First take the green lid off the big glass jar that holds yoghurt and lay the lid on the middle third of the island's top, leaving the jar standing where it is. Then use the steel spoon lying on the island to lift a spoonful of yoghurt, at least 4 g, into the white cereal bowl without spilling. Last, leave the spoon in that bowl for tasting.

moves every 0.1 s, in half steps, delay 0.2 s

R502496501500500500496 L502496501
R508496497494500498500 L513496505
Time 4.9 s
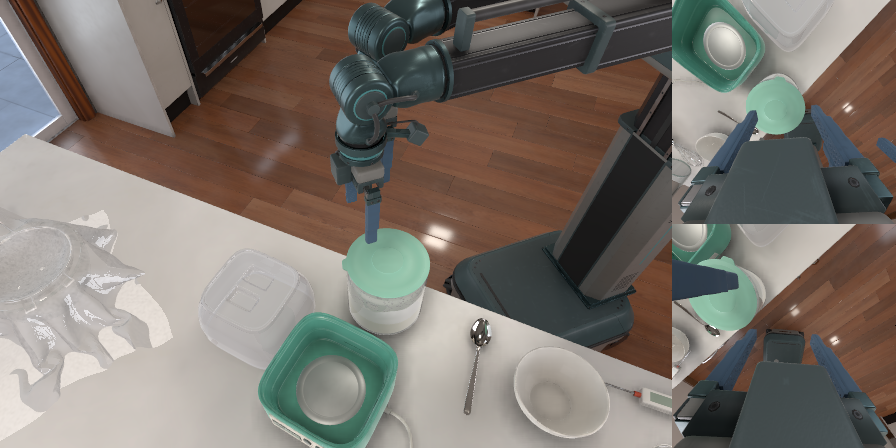C551 R509648403499600500468500595080e530585418 L502648371500600500468500595080e527585379

R517494490484500491487 L528496511
R527490481469500486500 L552496521
R536478469456500480477 L577496529
R541462462444502478500 L596496534
R538442459438504477490 L604496537
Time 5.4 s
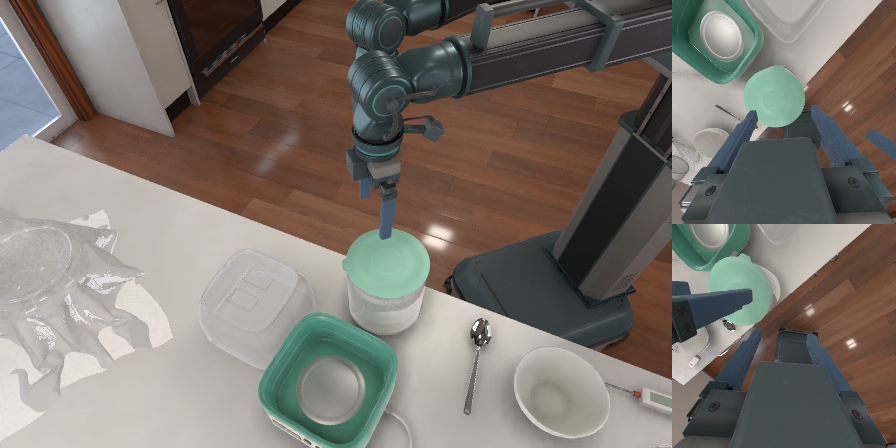C551 R513647399507598483469518593060e530585423 L509648374500600500468500595080e533585381

R528424462435506478500 L607496539
R498406461431512479495 L621496542
R502498501501500498497 L490498498497504503500
hold
hold
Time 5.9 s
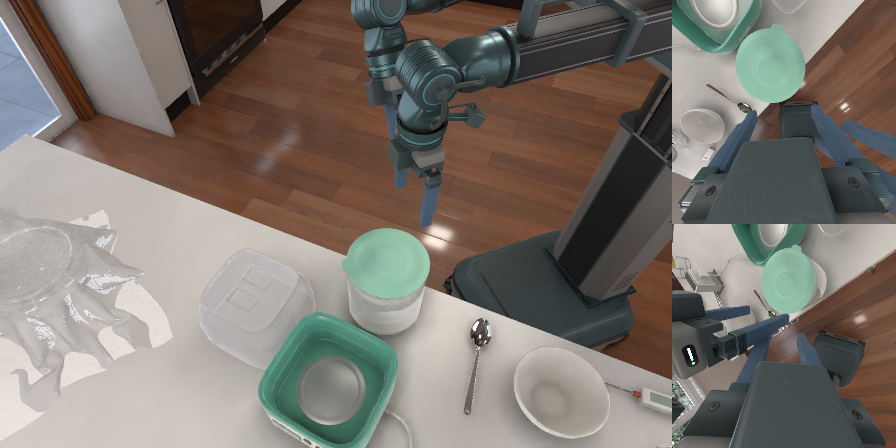C551 R522639394518587454471550582038e532585435 L523647378501600502464499593080e547585385

hold
hold
R497496518500500500477 L514496501499500502500
R492496536498500499500 L534496501
R484488545494502500500 L563496504
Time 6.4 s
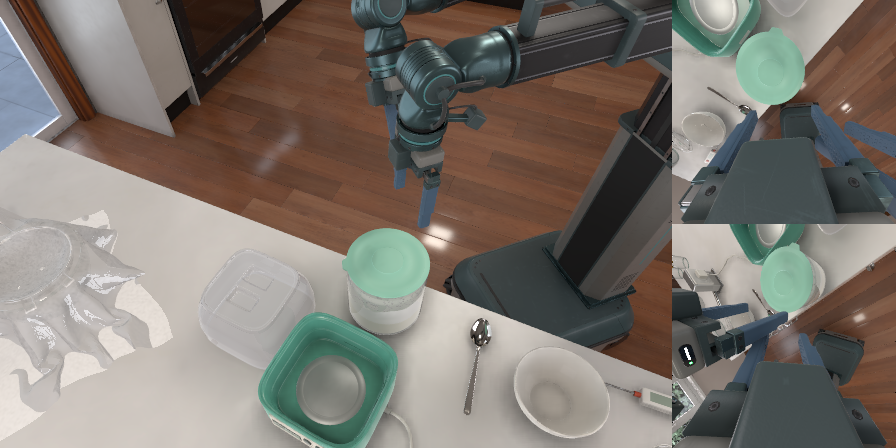C551 R522639395519587454472549582043e532585436 L523648378499600501465499594080e548585385

R477480547486506497500 L587496504
R471462529473512493500 L601496510
R490444503461508491500 L594496523499504502500
R496422477450508491500 L591496532
R496400462441512487500 L588496537498502499500
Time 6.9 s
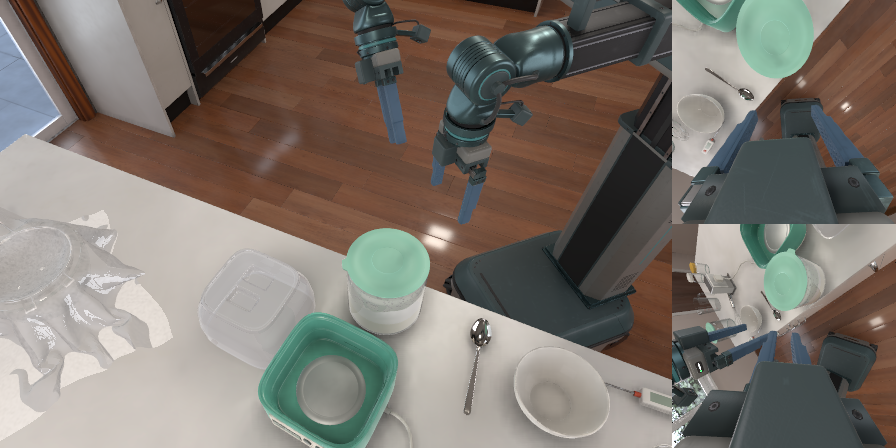C551 R518634403520578441476562575020e529585449 L541647380499600501465498594080e564585387

R491382462437514486500 L588496544498502499500
R486374471437516486500 L587498546498502499500
R481376484441516485500 L582498543
R479386494449514488500 L574496540500502500500
R482412501461510491500 L556496531
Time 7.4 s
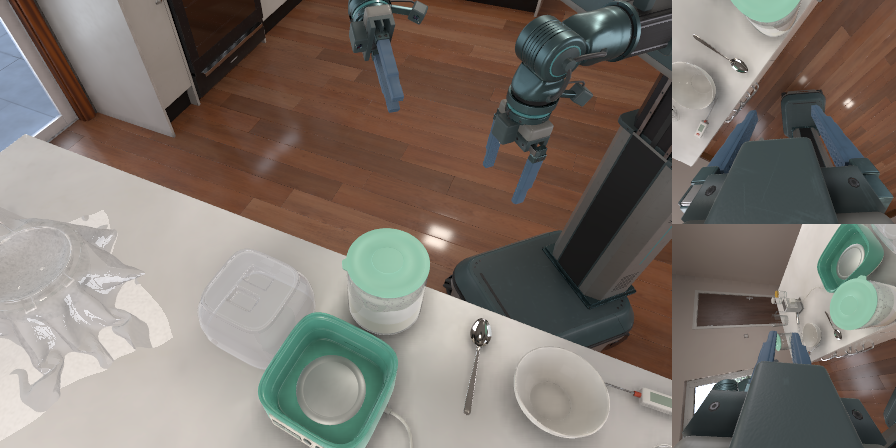C551 R516610395518540410490592538020e528585461 L563647389499600500467500594080e588585398

R487438506474508494500 L539498522501502498500
R494466504486504497500 L520498510
L507498503
hold
hold
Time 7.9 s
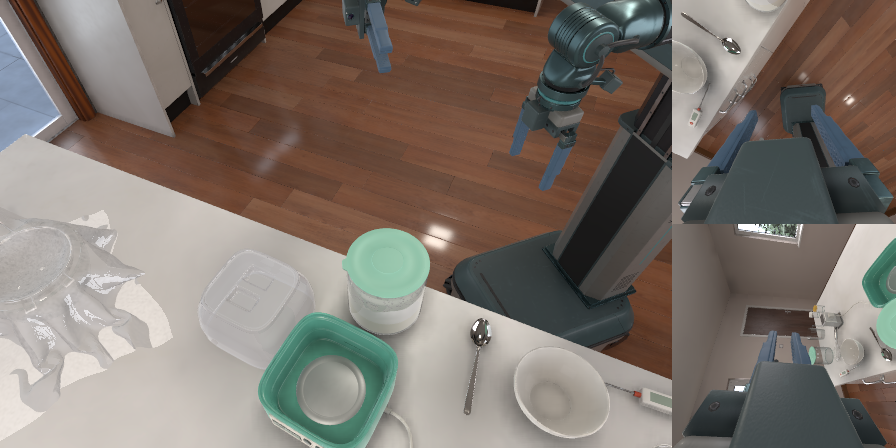C551 R511591396512509401499600509020e528585465 L576647396499600500468500595080e601585404

hold
hold
R504496500
R506496500500500500500 L504498501
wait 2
R504496501 L504498501
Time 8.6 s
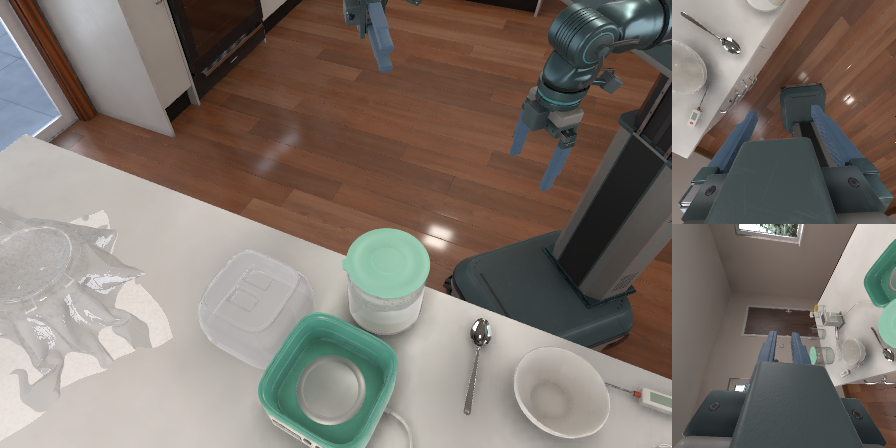C551 R511590395512509401499600509020e528585465 L576647396499600500468500595080e601585404

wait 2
R502502501e500506500 L502504501e501506503
R502512501e500516500 L502512501e501516503
R504522501e502526501 L502524501e501526503
R504530501e502534501 L502532501e501534503
R504538501e500540500 L504540501e502540501
R502546501e500544500 L504548501e502544501
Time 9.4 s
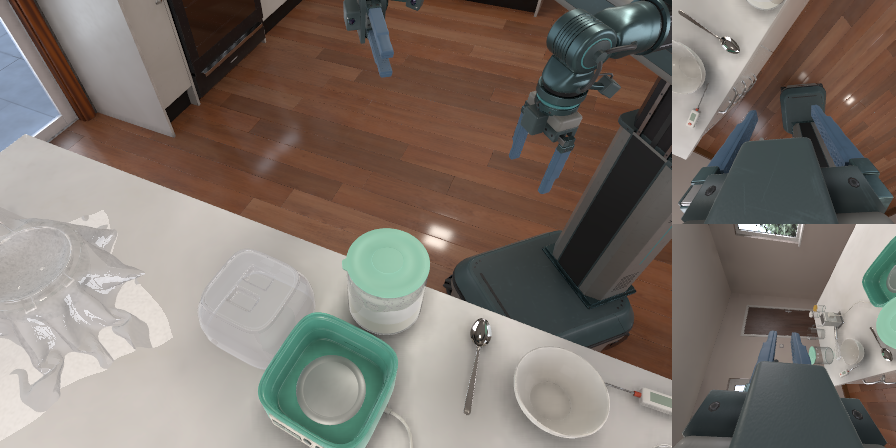C551 R511592395512509401499600509020e528587465 L576649396499600500468500595080e601587404

R502554501e500544500 L502554501e502544501
R502552501e500544500 L502554501e499544502
R504548501e502544501 L502556501e501544503
R504544501496500500500e502544501 L502554501e501544503
R504546501e502544501 L502556501e501544503
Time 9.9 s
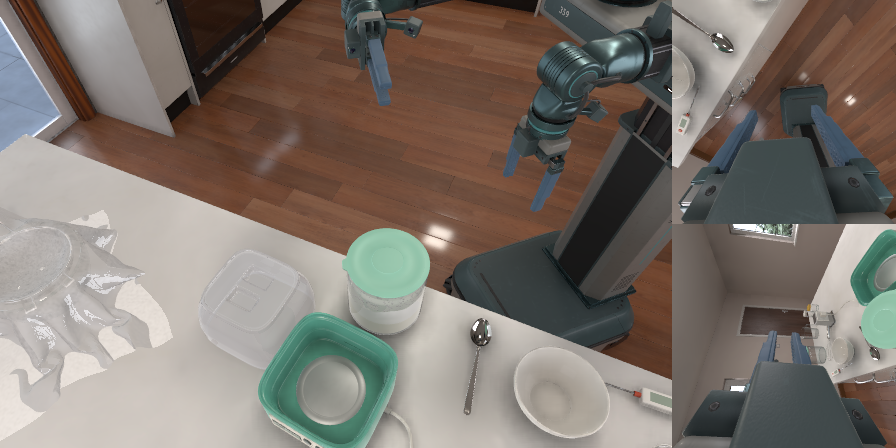C551 R511606395512510401499599510020e528599465 L576662396499600500468500595080e601599404

R502546501e500544500 L502556501e502544501
R502546501e500544500 L504554501e502544501
R502546501e500544500 L504554501e502544501
R504546501e502544501 L502554501e501544503
R504546501e502544501 L502554501e501544503
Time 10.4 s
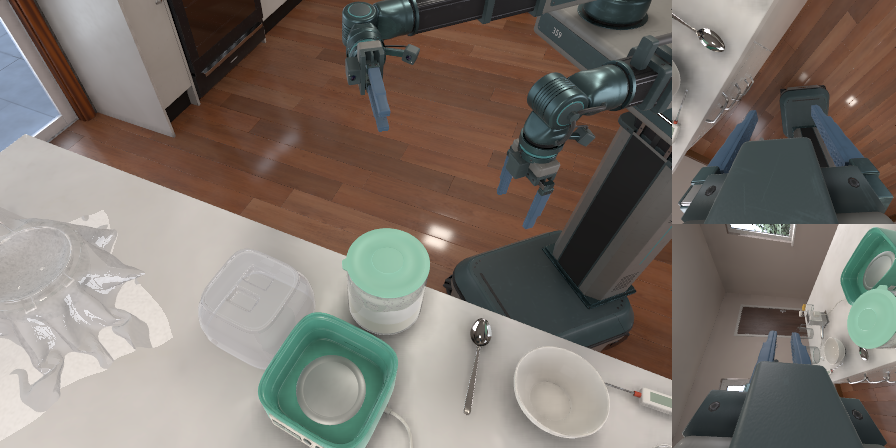C551 R511619395512510401499600510020e528612465 L576675396499600500468500595080e601612404

R504546501e500544500 L502554501e501544503
R502548501e500544500 L502556501e501544503
R502546501e500544500 L502554501e501544503
R502546501e500544500 L502556501e502544501
R504546501e502544501 L502556501e502544501
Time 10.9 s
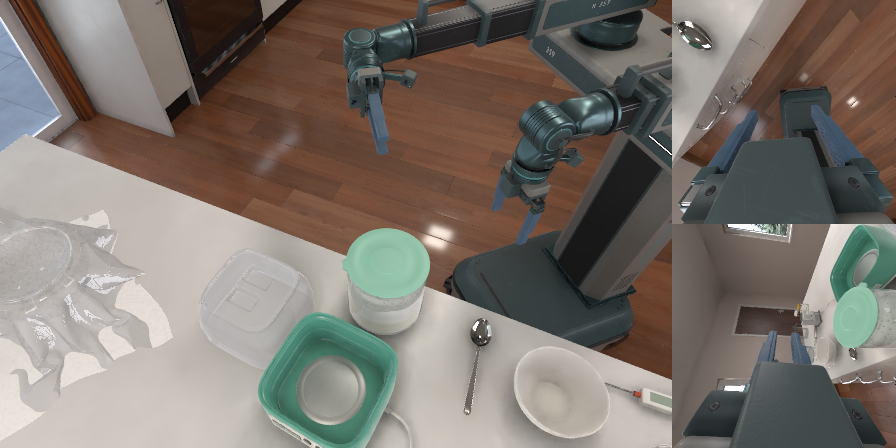C551 R511631395512510401499599510020e528624465 L576687396499600500468500595080e601624404

R504546501e502544501 L502554501e502544501
R502544501e500544500 L502554501e501544503
R502544501e500544500 L502554501e501544503
R502546501e500544500 L502554501e501544503
R504542501e502544501 L504548501e501544503
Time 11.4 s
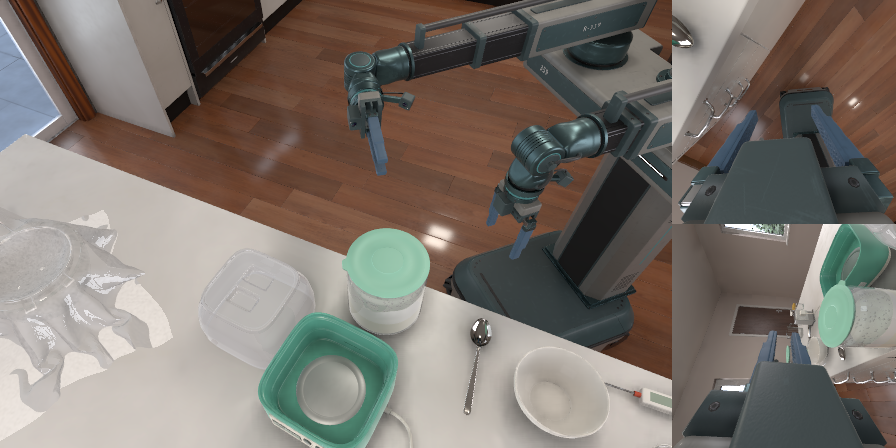C551 R512642395512510401499600510020e528637465 L576699396499600500468500595080e601637404

R504532501e501544503 L504540501e503544503
R501522503e499530502 L502528501e501530503
R501512503e500516500 L502514501e501516503
hold
L502496501
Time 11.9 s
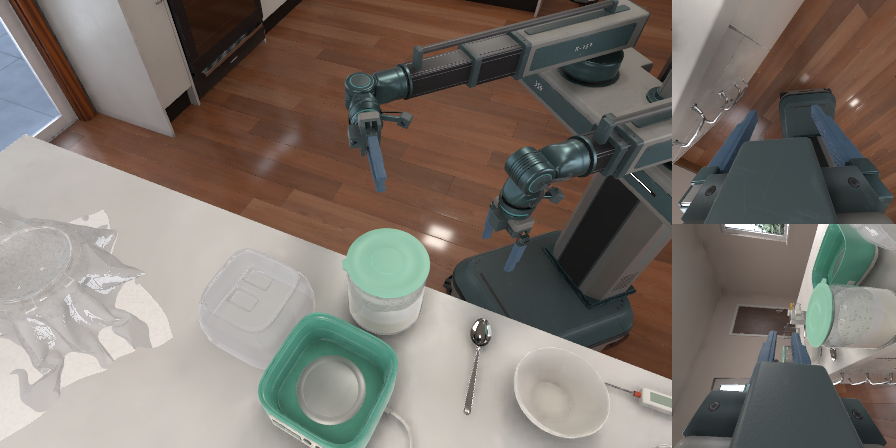C551 R511654395512508401499600508020e528648465 L576711396499600500468500595080e601648404

hold
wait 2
R502502501 L502502501
R502516501e500518500 L502516501e501518503
R502534501e501534498 L502534501e501534503
R502548501e503544499 L502548501e501544503
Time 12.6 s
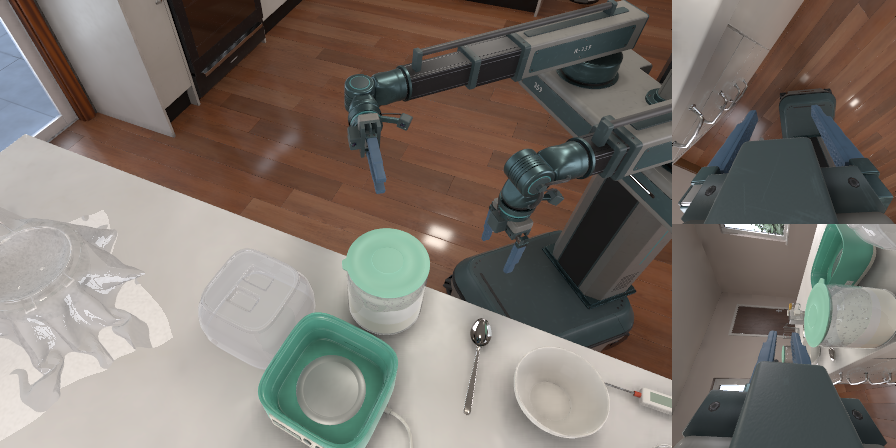C551 R511655395512508401499600508020e528649465 L576712396499600500468500595080e601649404

R502554501e503546499 L502556501e502546501
R504554501e503544499 L502556501e502544501
R504548501e503544499 L502554501e502544501
R502542501e500544500 L502552501e501544503
R502534501e500544500 L502542501e501544503
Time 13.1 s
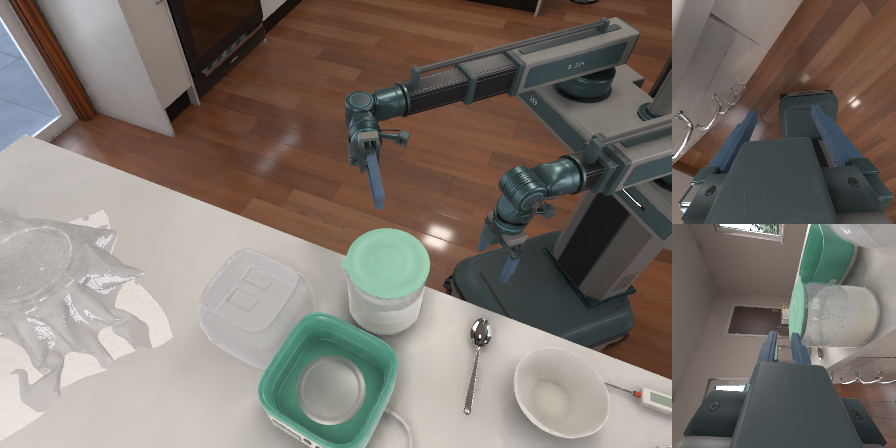C551 R511667395512510401499599510020e528660465 L576723396499600500468500595080e601660404

R502518501e500528500 L502526501e501528503
hold
hold
hold
R502498501
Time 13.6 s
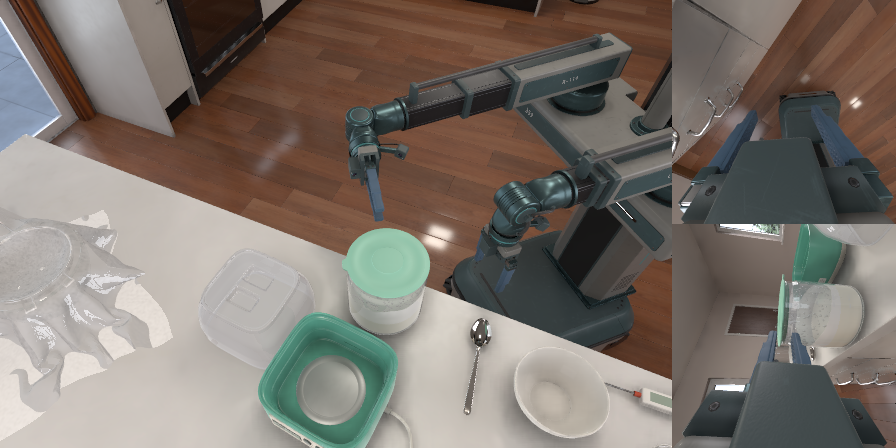C551 R511675395512508401499600508020e528669465 L576732396499600500468500595080e601669404

hold
R503498499
R502498494
R503498488
R503498482
R504498478
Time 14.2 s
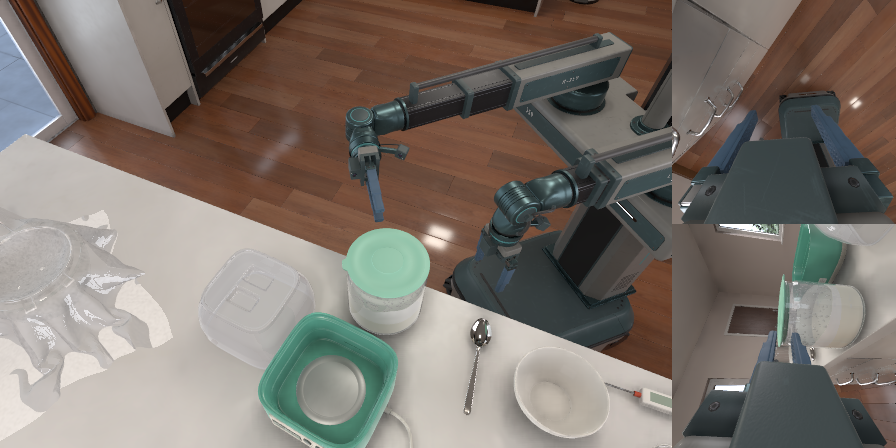C551 R511675394512508401499600508020e528669465 L576732396499600500468500595080e601669404

R504498478
R503496482
R503496488
R502498494500500500500
hold
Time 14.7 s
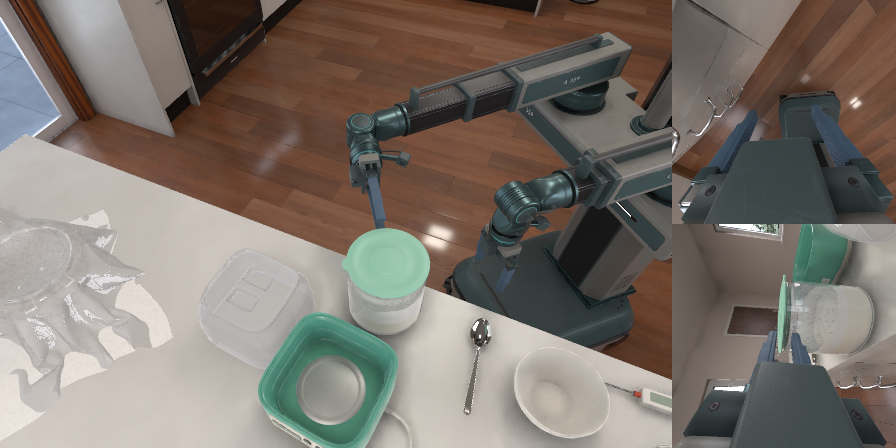C551 R512675389512508401499600508020e528669460 L576732396499600500468500595080e601669404

hold
R502496501
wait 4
R501498498
R502498494
hold
hold
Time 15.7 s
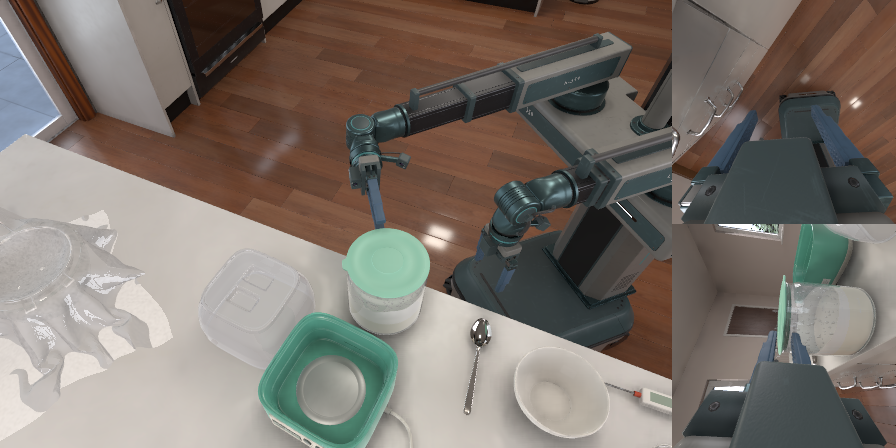C551 R512675388512509401499600509020e528669459 L576732396499600500468500595080e601669404

hold
R501496498
R502496494
hold
hold
hold
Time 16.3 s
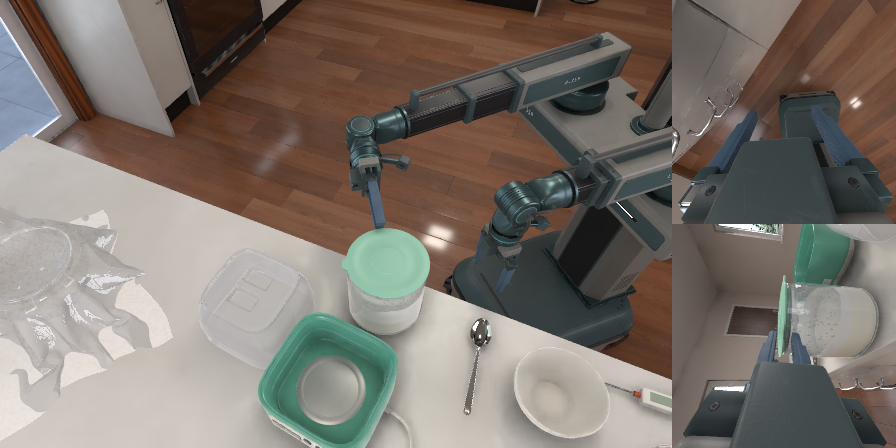C551 R512675387512508401499600508020e528669458 L576732396499600500468500595080e601669404

R503498497
R502498494
hold
hold
hold
R503496499500500500480
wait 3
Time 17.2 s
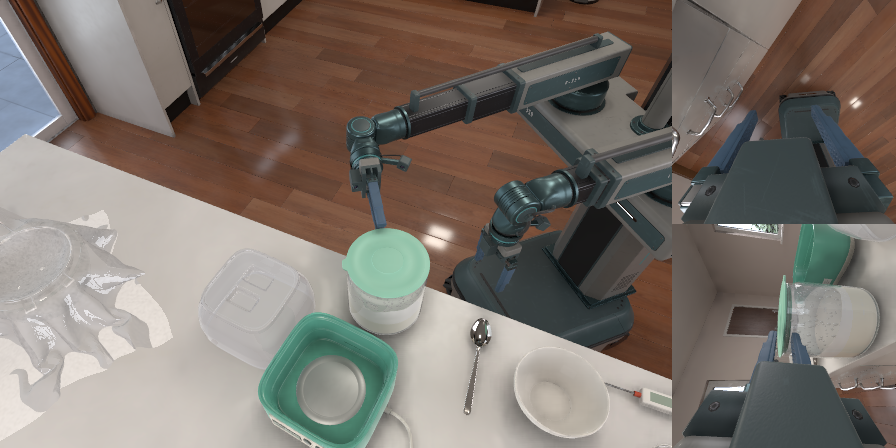C551 R512675386512509401499600509020e528669457 L576732396499600500468500595080e601669404

hold
R503498499
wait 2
R503494499 L502494501
R503482499e501484498 L502480501e501484503
R503462499e501466498 L502464501e501466503
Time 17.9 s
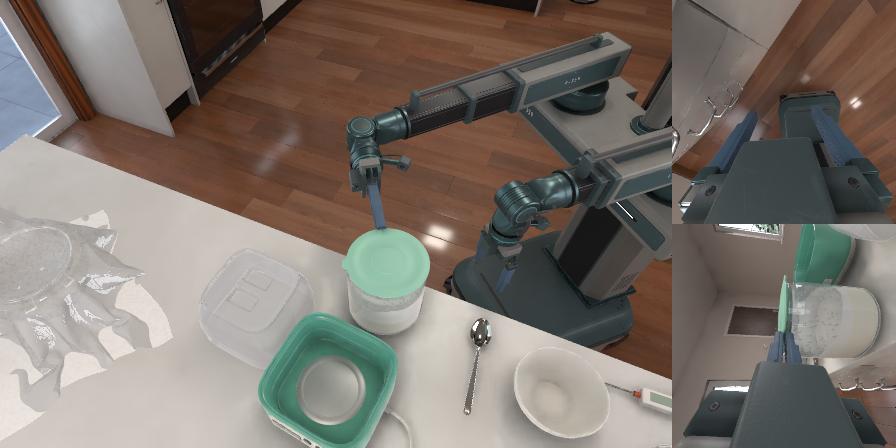C551 R512675386512508401499600508003e528669457 L576732396499600500468500595080e601669404

R502444501e500458500 L502448501e501458503
R503440499e500456500 L502442501e502456501
R502440501e500456500 L502440501e502456501
R502444501e500456500 L502442501e502456501
R502456501502500501500e500456500 L502452501e502456501
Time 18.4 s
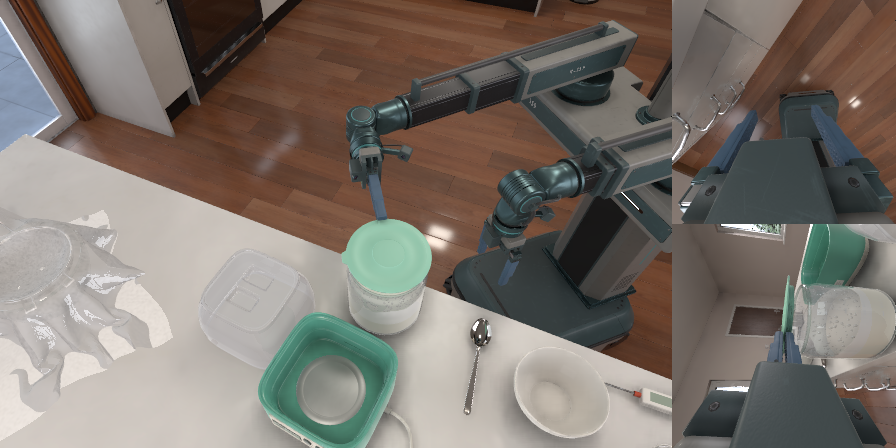C551 R512666386512508401500600508003e528660457 L576723396499600500468500595080e601660404

R502474501e500472500 L502468501e501472503
hold
hold
hold
hold
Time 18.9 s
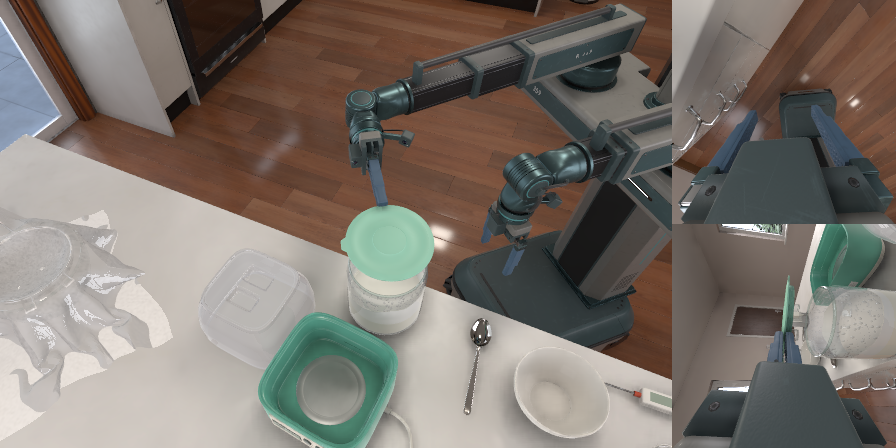C551 R512657386512509401499600509003e528651457 L576714396499600500468500595080e601651404

R488496504500506500500
R472498506500510500500
R452500507500516500500
R434500510500524500500
R418502517503530499500
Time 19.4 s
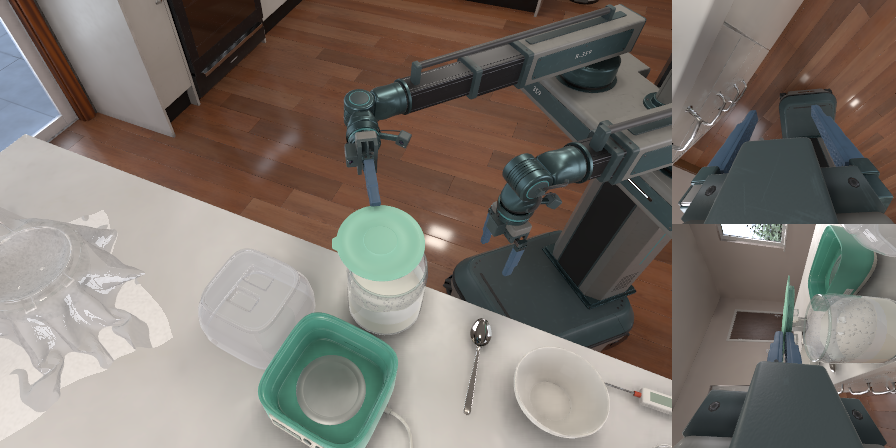C551 R507658386507509401500600509003e527652457 L576714396499600500468500595080e601652404

R409502522503532499500
R405502527503534499500
R404502530503534499500
R404502535503534499500
R407502538503534499500
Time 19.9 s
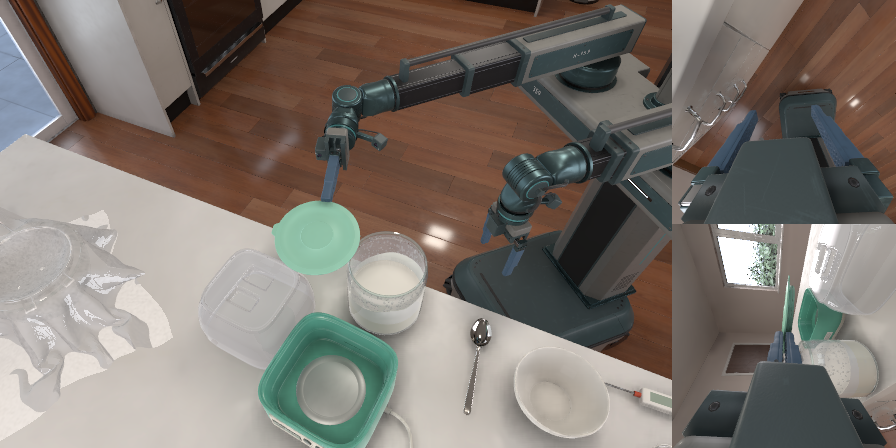C551 R486659391482511402503599511003e521652460 L576714396499600500468500595080e601652404

R409502543503534499500
R412502549502534501500
R415502552503534499500
R416504555503534499500
R419504556503532499500
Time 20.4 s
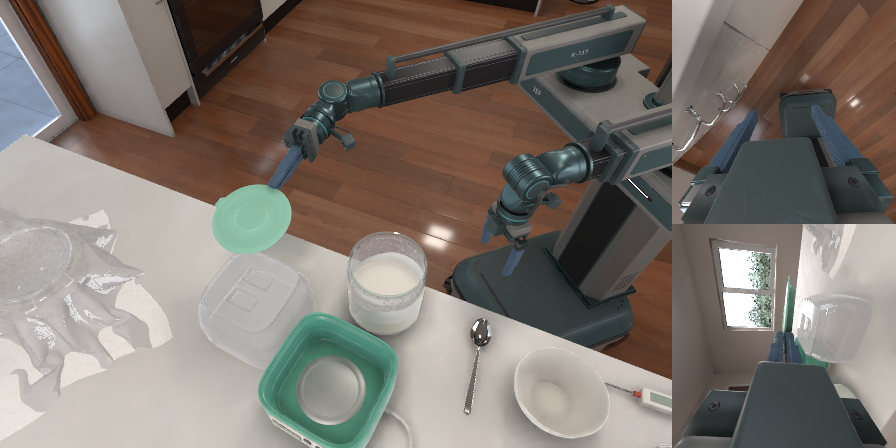C551 R458661404450514415508599511003e514652464 L576714396499600500468500595080e601652404

R425508554505530498500
R432518546509526495500
R441530535511522489500
R454542523515518484500
R464552514518512481500
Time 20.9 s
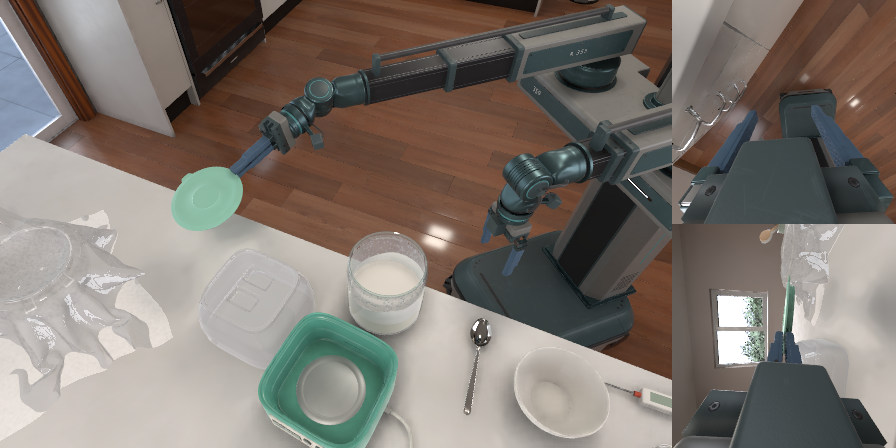C551 R437665418429521432515598514003e507652467 L576714396499600500468500595080e601652404

R479556504519506480500
R490554498519502480500
R499540497515500484500
R502526501509500488500
R504512501505500493500
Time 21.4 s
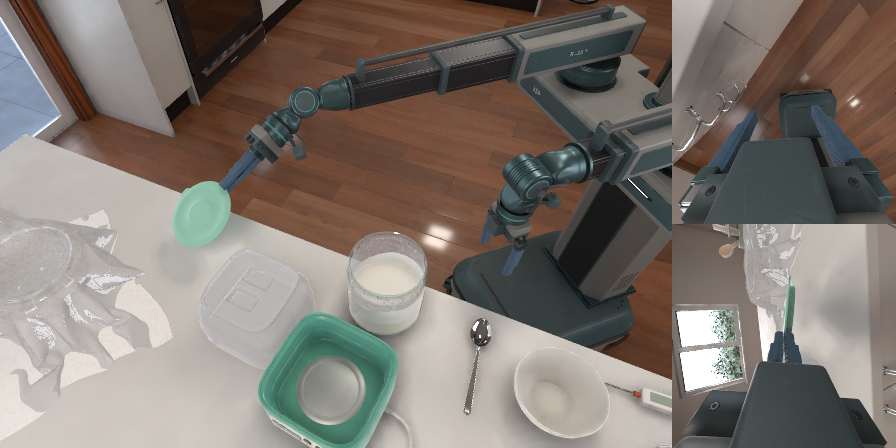C551 R430679420430543443533590527003e499652463 L576714396499600500468500595080e601652404

hold
hold
hold
R500500500 L502502501
R500512500e500518500 L502516501e499518502
R502530501e500534500 L502532501e499534502
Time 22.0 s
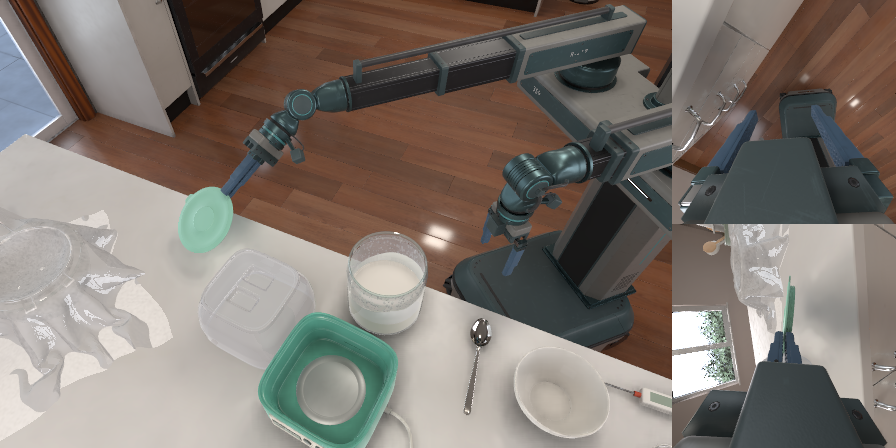C551 R430682420433548444537588530003e497652462 L576714396499600500468500595080e601652404

R502542501e500542500 L500544500e499542502
R502546501e498544499 L500548500e499544502
R502540501e500544500 L502544501e502544501
R502528501499500502500e502536501 L502534501e502536501
R502510501 L502514501
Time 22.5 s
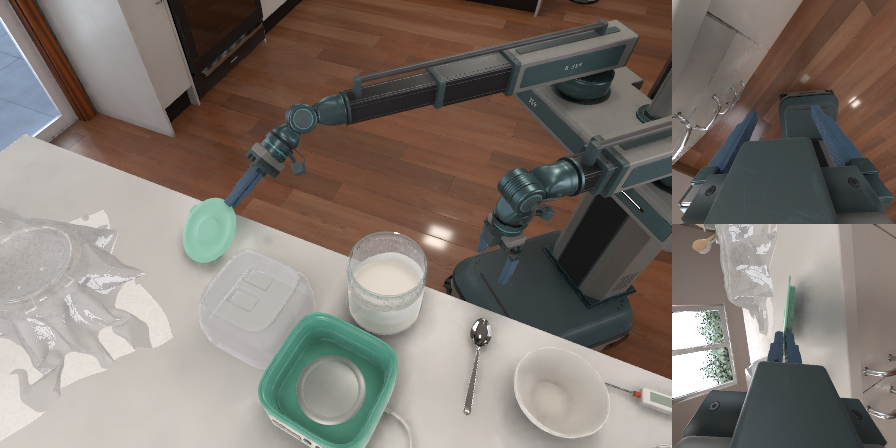C551 R430693420433548444538588530003e497661461 L576725396499600500468500595080e601661404

hold
R502496501
hold
hold
R502498501500500500510
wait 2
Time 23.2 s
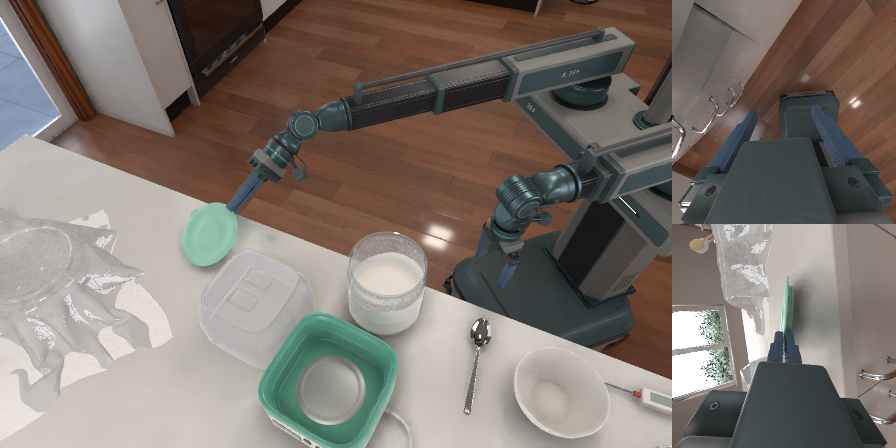C551 R430695420432548444537588530003e497665462 L576728396499600500468500595080e601665404

hold
R502496501
hold
R504500501501500498500
R505506504503500497500
R507514505507500494500
R509522506508500490500
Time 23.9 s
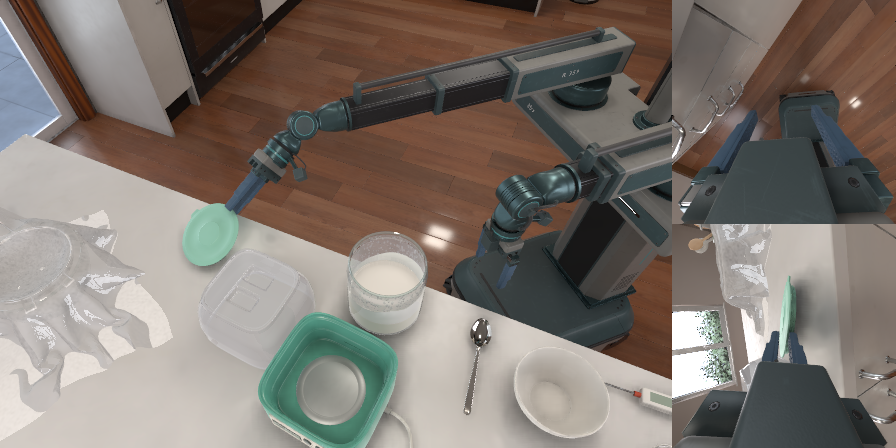C551 R430696420432548444537588530013e497665462 L576728396499600500468500595080e601665404

R509528506512500487500
R508532507512500486500
R507534505513500484500
R505532504513500484500
R509524506512500487500
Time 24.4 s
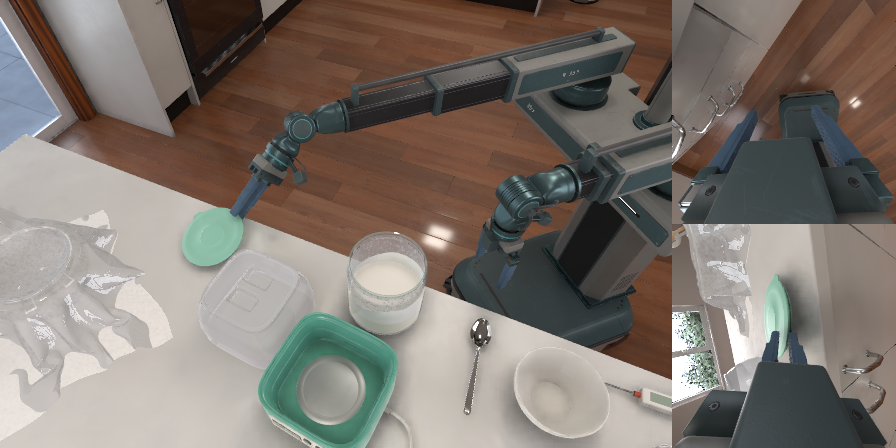C551 R432703421438559449546580538013e495665460 L576728396499600500468500595080e601665404

R516512513507500492500
R521502517
R523496518500500500500
R521490517497500503503
R518484514495500507500
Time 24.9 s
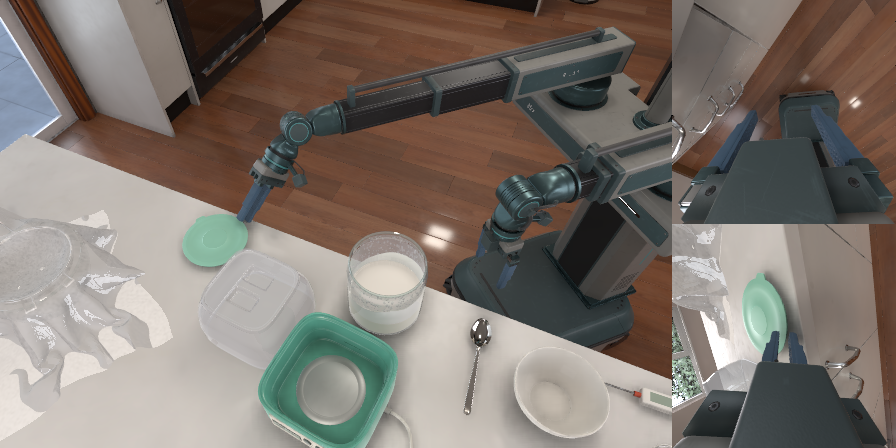C551 R434709423444569454553572544013e494665459 L576728396499600500468500595080e601665404

R514480512494500509504
R513480512493500508500
R514480512493500508500
R514480512493500508500
R513482510495500507503
